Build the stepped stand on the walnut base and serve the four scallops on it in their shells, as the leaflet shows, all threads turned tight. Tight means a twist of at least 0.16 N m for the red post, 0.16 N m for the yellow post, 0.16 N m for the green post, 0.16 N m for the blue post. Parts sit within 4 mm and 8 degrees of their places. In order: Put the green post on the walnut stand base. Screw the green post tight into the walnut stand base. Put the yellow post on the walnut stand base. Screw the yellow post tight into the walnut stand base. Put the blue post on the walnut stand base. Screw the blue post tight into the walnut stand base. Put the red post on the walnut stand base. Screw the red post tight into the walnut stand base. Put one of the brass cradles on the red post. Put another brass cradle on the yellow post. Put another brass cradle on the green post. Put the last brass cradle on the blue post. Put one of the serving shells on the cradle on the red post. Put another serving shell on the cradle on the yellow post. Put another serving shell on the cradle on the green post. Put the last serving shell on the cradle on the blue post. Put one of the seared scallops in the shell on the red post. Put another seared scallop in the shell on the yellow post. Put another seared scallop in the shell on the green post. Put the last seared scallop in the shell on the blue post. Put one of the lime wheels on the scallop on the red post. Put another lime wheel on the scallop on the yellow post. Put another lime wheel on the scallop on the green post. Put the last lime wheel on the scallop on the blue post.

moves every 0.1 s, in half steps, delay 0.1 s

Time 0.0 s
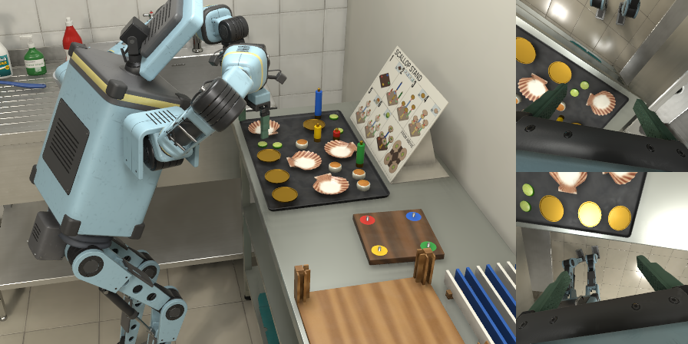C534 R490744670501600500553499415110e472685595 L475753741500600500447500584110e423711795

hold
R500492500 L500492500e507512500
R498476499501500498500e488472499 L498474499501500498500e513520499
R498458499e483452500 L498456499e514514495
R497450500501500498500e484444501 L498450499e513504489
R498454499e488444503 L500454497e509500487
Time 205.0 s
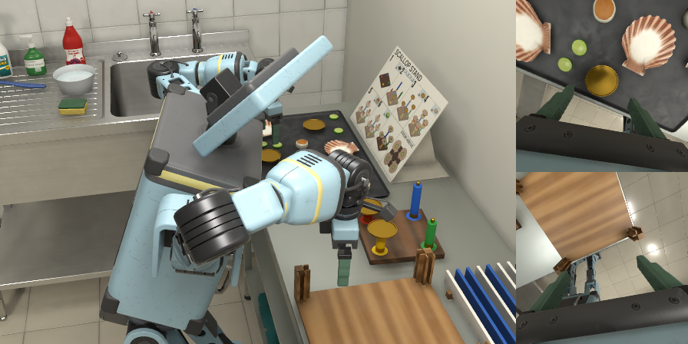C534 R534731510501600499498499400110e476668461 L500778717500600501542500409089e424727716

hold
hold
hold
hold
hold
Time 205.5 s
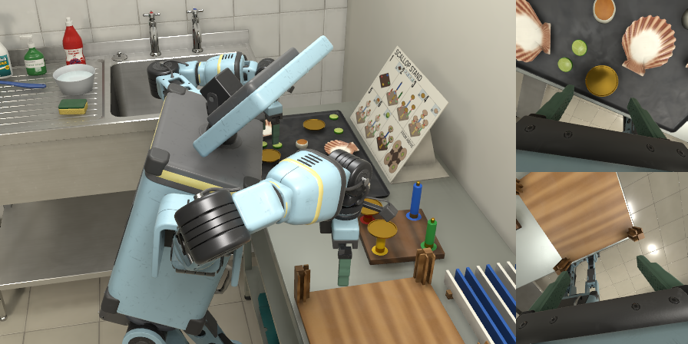C534 R535731510500600499498499400110e476668461 L500778717500600500541500409089e424727716

L500530500
L500558500
L499566502e502506501
L499556502e502506501
L500534500e502504501
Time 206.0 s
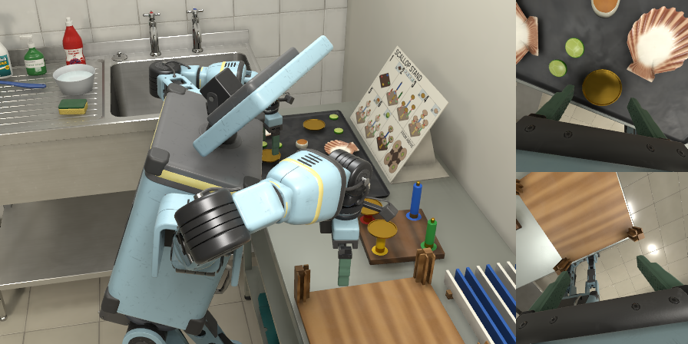C534 R535731510500600499498499400110e476668461 L500789717500600500541500409089e424727716

hold
L500500500
hold
L500500500
L500504500
L501510498499500502500
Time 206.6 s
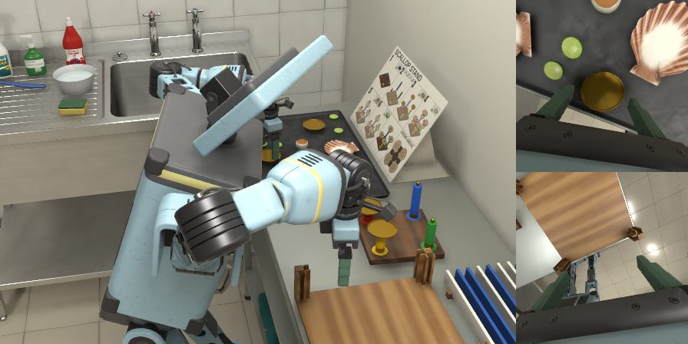C534 R535731510500600499498499400110e476668461 L500792717500600500541500409089e424728716

L501512498
L500512500
L499510502
L500510500
L500512500
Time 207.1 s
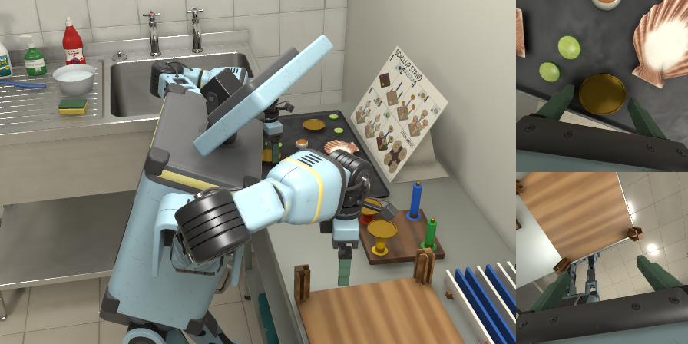C534 R535731510500600499498499400110e476668461 L500795717500600500541500409089e425728717

L500512500
L500510500
L500506500
hold
hold
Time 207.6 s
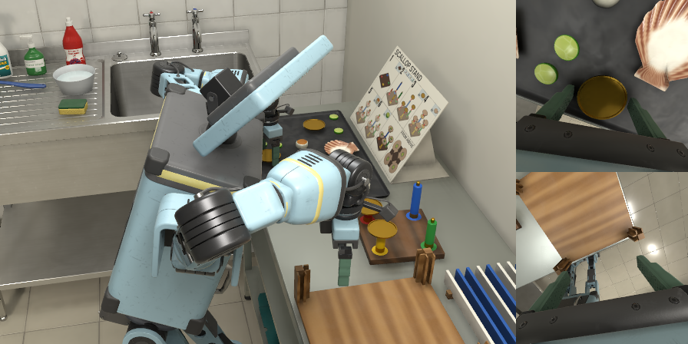C534 R535731510500600499498499400110e476668461 L500798717500600500541500409089e425727717

L500500500498500499492
hold
L500500500500500500492
L500500500500500500492
L500500500500500500491
hold
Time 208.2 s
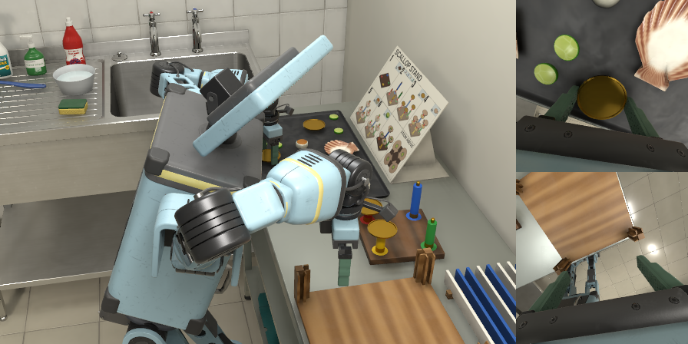C534 R535731510500600499498499400110e476668461 L500798717500600499541499409075e425728717

hold
hold
L502480497e498504499
L510460493e502504501
L533452475e527502514
L559456454e558500530
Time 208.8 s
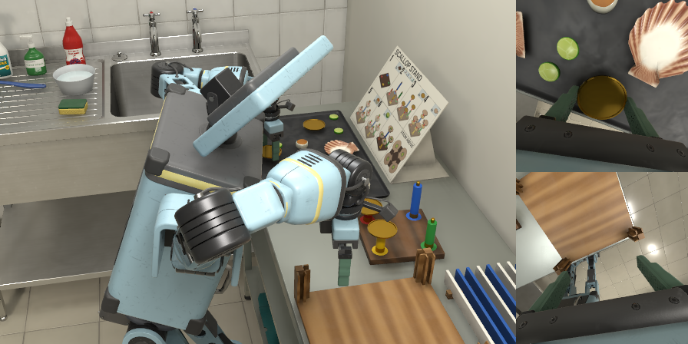C534 R535731510500600499498499400110e476668461 L502792716500600499542499409074e425728717

L575464441e584500537
L582472436e600500536
L582474431500500500500e611500531
L577476428e608498525
L576478427500500500500
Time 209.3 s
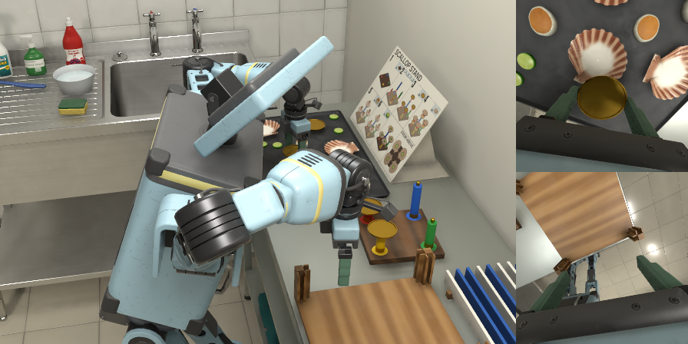C534 R535731510501600499498499400110e476668461 L523783699500600500542500409074e448728726

L573480424
L571476420
L568478421
L567478418
L565478418
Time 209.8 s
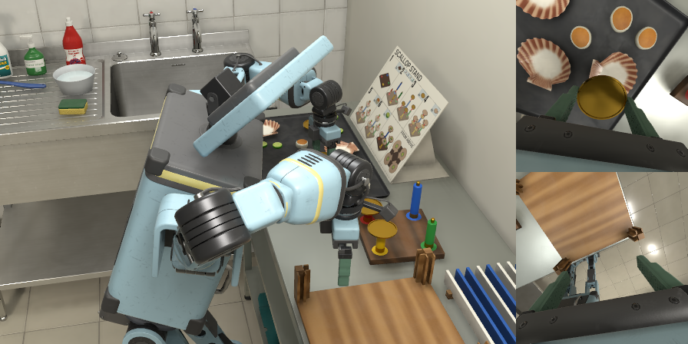C534 R535731510500600499498499400110e476668461 L542778678500600500542500409074e480727726

L564476416e609484463
L561478416
L562476414
L560478415
L558478414
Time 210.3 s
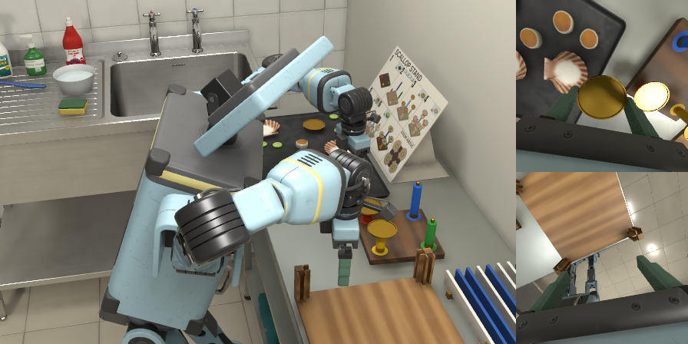C534 R535731510500600499498499400110e476668461 L560771655500600500542500409074e509723715

L559478412
L559476412e575478424
L558478414
L558478414
L558480414
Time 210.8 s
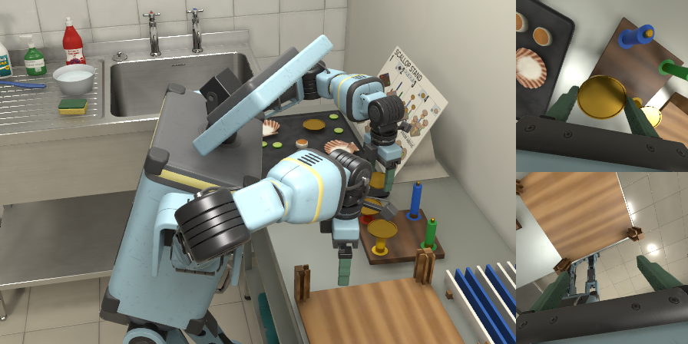C534 R535731510500600499498499400110e476667461 L576765631500600500542500409074e531719696

L559478412501500498500
L558482414e545484404
L558494414e539490402
L556508420e530498405
L540526442
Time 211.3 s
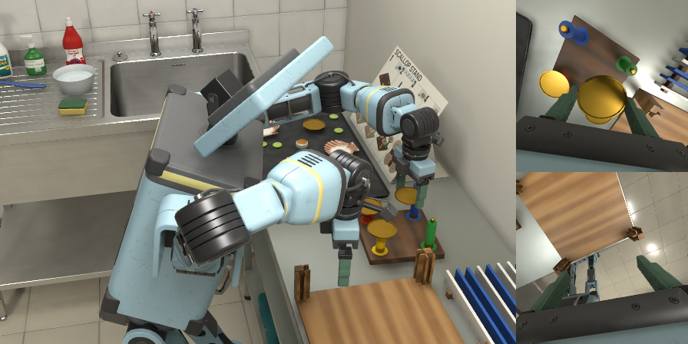C534 R535732510500600499498499400110e476668461 L592762607499600500542500409074e545716670

L522538469
L509532491
hold
hold
L500500500
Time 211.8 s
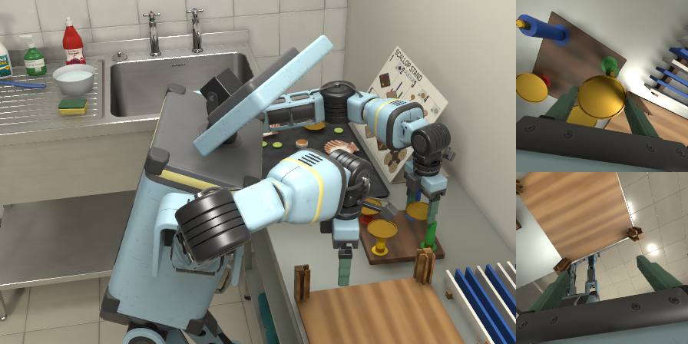C534 R535731510500600499498499400110e476668461 L596768601500600500542500409074e548719659

hold
L504500501
L509500501
L512500501
L512502501
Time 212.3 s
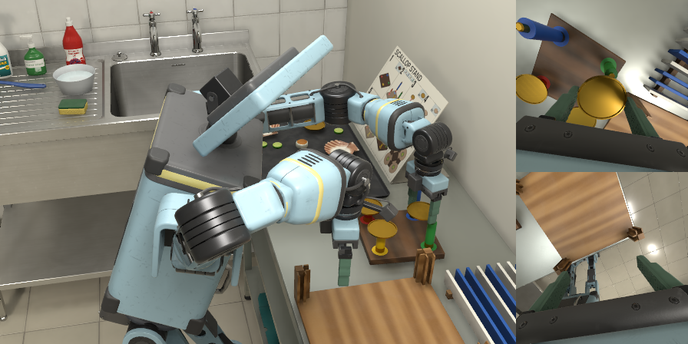C534 R535731510500600499498499400110e476668461 L597768601500600500542500409074e548719659

L512502501
L510500500
L510500500
L510500503
L510500503
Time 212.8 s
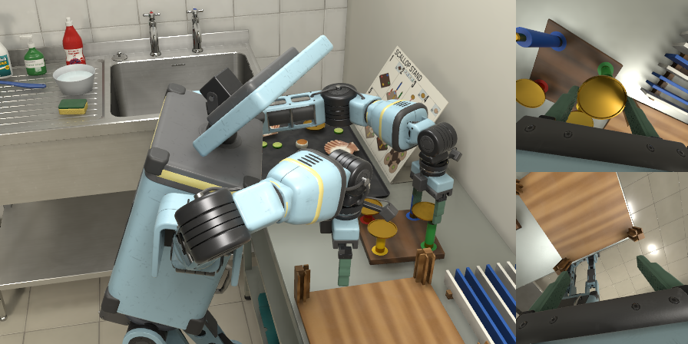C534 R535731510500600499498499400110e476668461 L600768601500600500542500409074e548719657

L512500501
L510500500
L510500500
L512500501
L510502503
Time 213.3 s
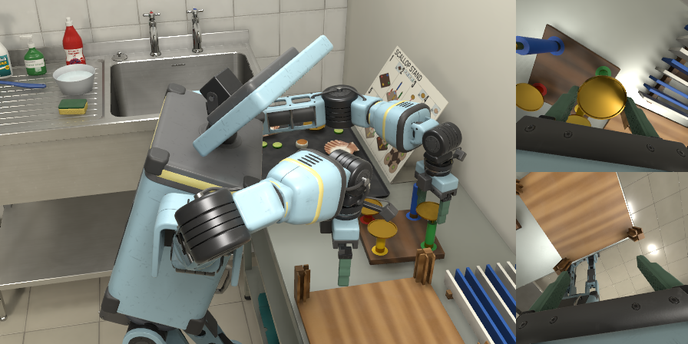C534 R535731510500600499498499400110e476668461 L603768601500600500542500409074e548719655

L509504501
L507506500
L503508500
L500510500
L500510500
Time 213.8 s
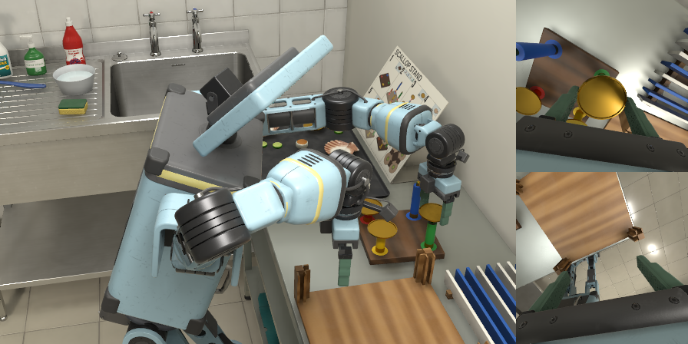C534 R535731510500600499498499400110e476668461 L605770601500600500542500409074e549720653

L500510500
L500510500
L500510500
L500510500
L500510500
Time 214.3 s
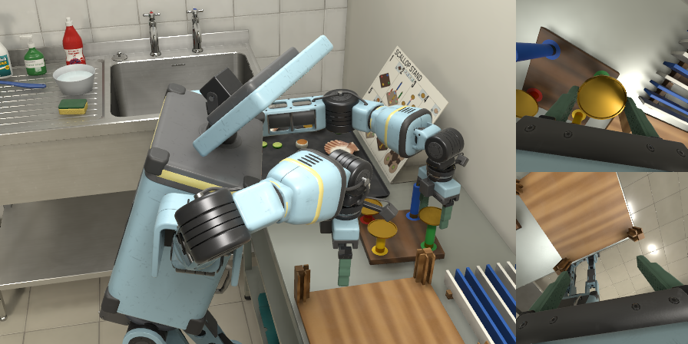C534 R535731510500600499498499400110e476668461 L605773602500600500542500409074e549722653

L500506500
hold
hold
L500504500500500500512
hold
hold
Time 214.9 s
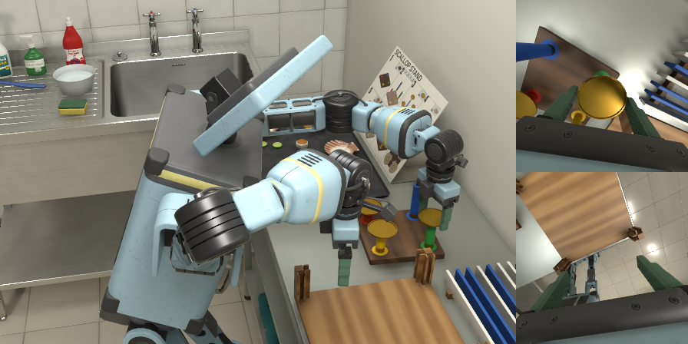C534 R535732510500600499498499400110e476668461 L605774602500600500542500409085e549722653

hold
hold
hold
L500480500
L496460505500500500503
L482454529e492470539
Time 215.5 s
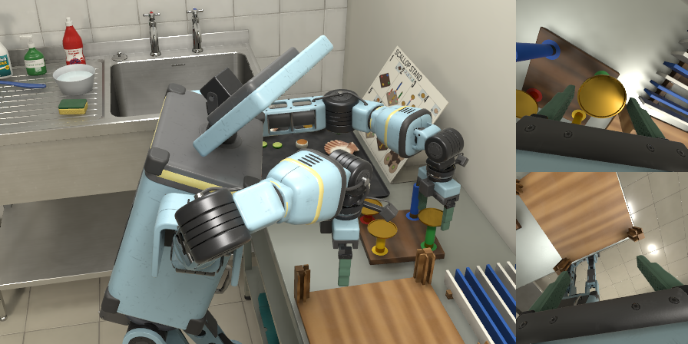C534 R535731510500600499498499400110e476668461 L605771602500600500542500409086e549722653

L463464557
L451476581500496500500
L445490589
L443498595499494502500
L444504593500492503500e453502599
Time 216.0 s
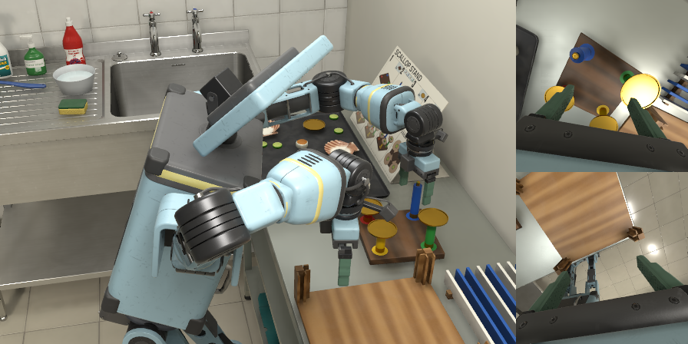C534 R535731510500600499498499400110e476668461 L594764620501600500543499410089e544718674

L446506597500490503500e447500593
L449506597500488500500
L453508599500488500500
L455512599500488503500
L457512600500488503500
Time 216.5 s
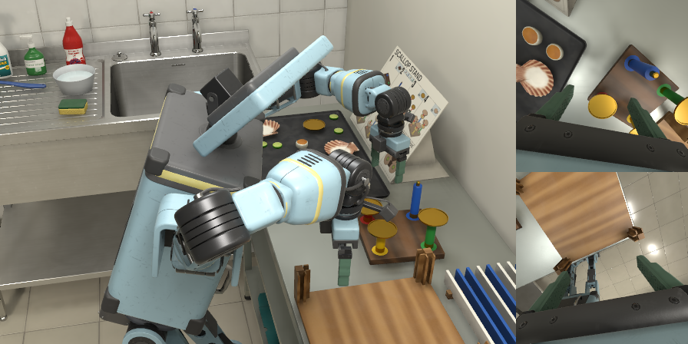C534 R535731510500600499498499400110e476668461 L580766646501600500552499415089e529719699

L459512601500490500500e426508565
L461514601500490500500e422508559
L461516601500488500500e423510551
L463516602502488501500e423510545
L466516601502488501500
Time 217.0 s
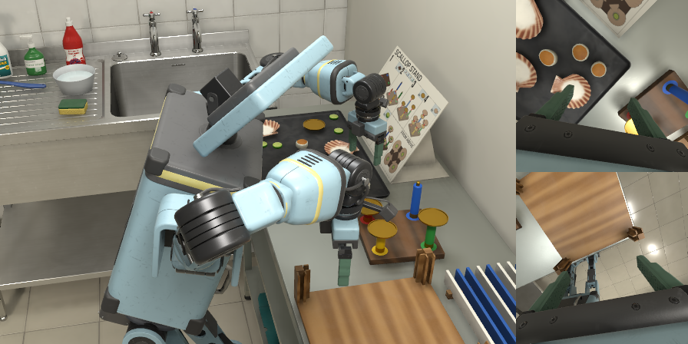C534 R535731510500600499498499400110e476668461 L568770674501600500561499421089e508723716

L467518602500488500500
L469520604500488500500
L469520604500490500500
L469520604500490500500
L469520604500488500500
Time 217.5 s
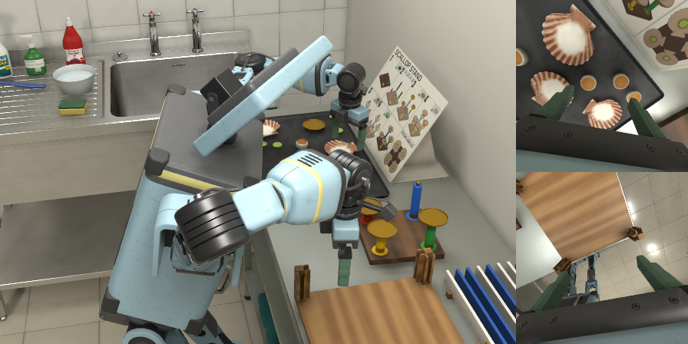C534 R535731510500600499498499400110e476668461 L560774699500600500569499427089e489726725

L469520604502488501500
L469520604502488501500
L470520602500488500500
L470518602501490498500
L469518604503490500500
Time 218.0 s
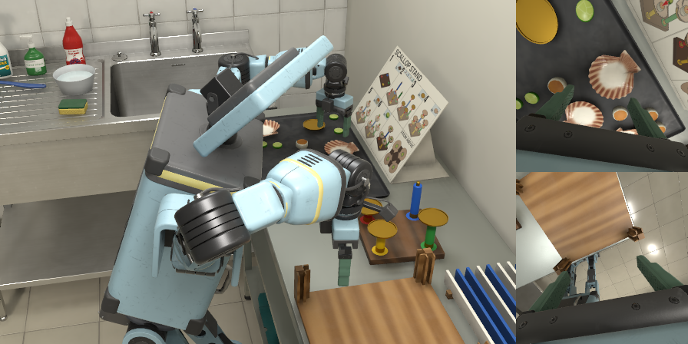C534 R535731510500600499498499400110e476668461 L552780727500600499576500435089e476727727

L470520602502492501500
L470522602500492500500
L471524600
L472528593501496498500
L478534571
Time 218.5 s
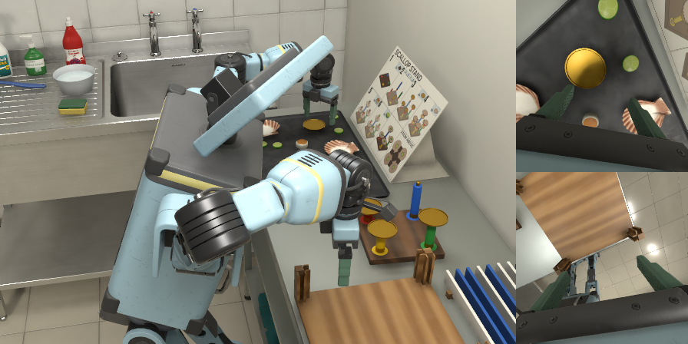C534 R535731510500600499498499400110e476668461 L543786758500600499581500441089e472727727

L487536545
L496522519
L498506506502500501500
L500500500
hold
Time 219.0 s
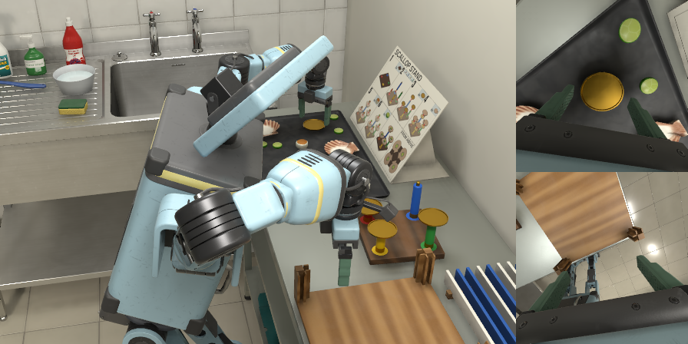C534 R535731510500600499498499400110e476668461 L540792766500600500581500442089e475728727

hold
hold
L501500498
L501502498
hold
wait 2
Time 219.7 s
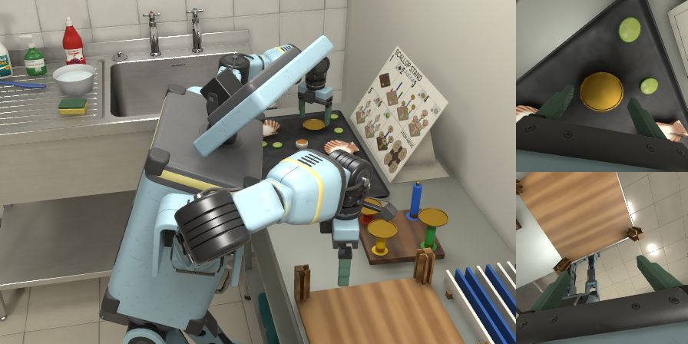C534 R535731510500600499498499400110e476668461 L540792766500600500581500442089e475728727

L500502500
L500506497
L498510496
L498512496
L500510497
L498510499
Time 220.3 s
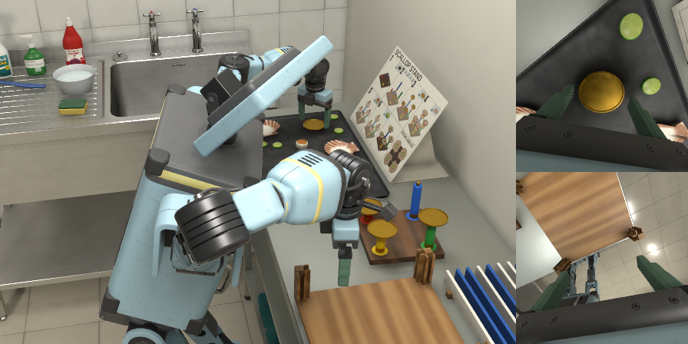C534 R535731510500600499498499400110e476668461 L540794765500600500581500442089e474728727

L498512499
L500512500
L500510500
L500512500
L500512500
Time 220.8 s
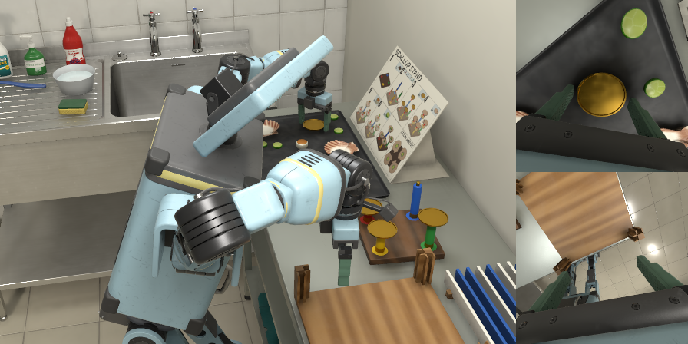C534 R535731510500600499498499400110e476668461 L540797765500600500581500442089e475729727

L500508500
hold
hold
L500500500500500500492
hold
L500500500500500500492
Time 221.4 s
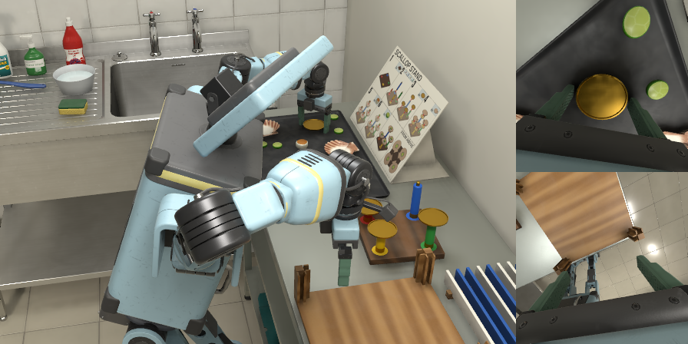C534 R535731510500600499498499400110e476668461 L540799765500600500581500442089e475729727

L500500500500500500492
hold
L500500500500500500493
hold
hold
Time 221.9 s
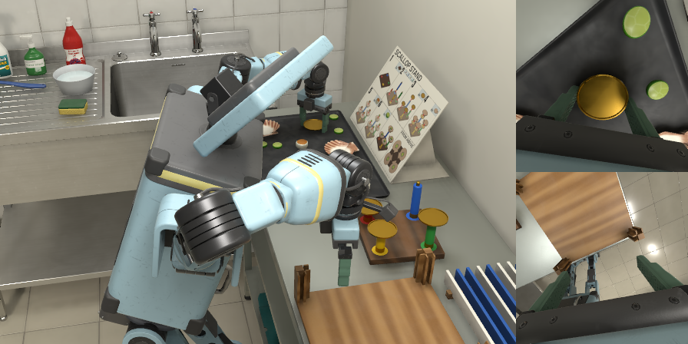C534 R535731510500600499498499400110e476668461 L540799765500600500581500442075e475729727

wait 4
L500498500
hold
hold
L504478491
L509458477
L519452450500502500500
L530456425500504500500
L537460408500506500500
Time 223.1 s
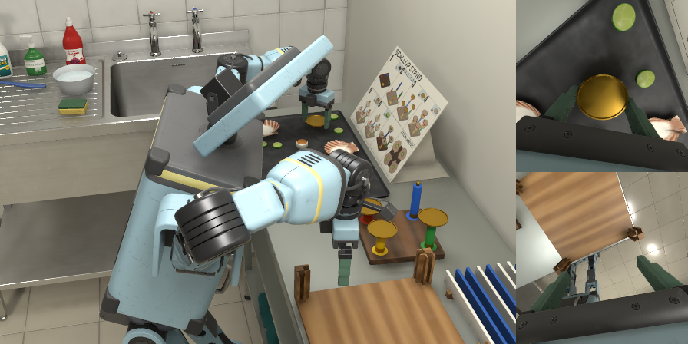C534 R535731510500600499498499400110e476668461 L542792760500600500581500441075e473728727

L539466402498508499500
L540470401497512500500
L540470401499514502500
L539470402500514500500
L539470402500514500500
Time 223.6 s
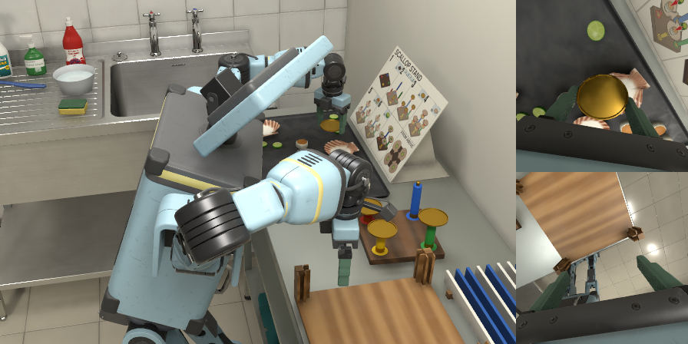C534 R535731510500600499498499400110e476668461 L552782734500600500575500434075e476727727

L539470402499514502500
L539470402497514500500
L540468401498514499500e554492487
L539470402500512500500
L539468402500512500500
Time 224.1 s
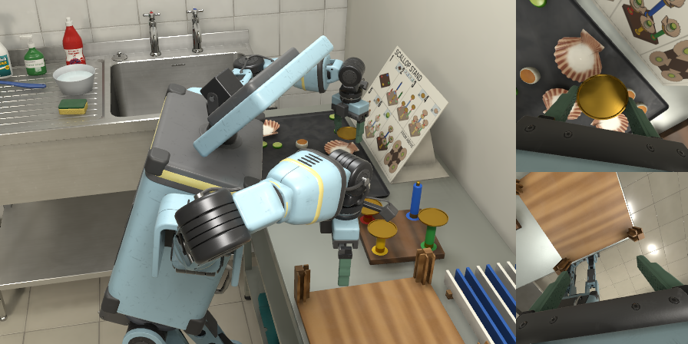C534 R535731510500600499498499400110e476668461 L562775710500600500567500426075e489727724

L537470401500514500500
L540470401500514500500
L539470402500514500500
L539470402500514500500e575486455
L539470399500514500500e574482450
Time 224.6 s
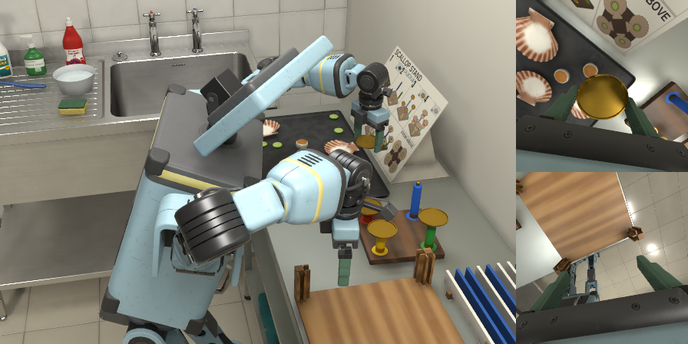C534 R535731510500600499498499400110e476668461 L574766680500600500556500417075e508726716

L539470402498514499500e568482448
L538472404498514499500
L539472402500512500500
L539474402500510500500
L539484402500508500500
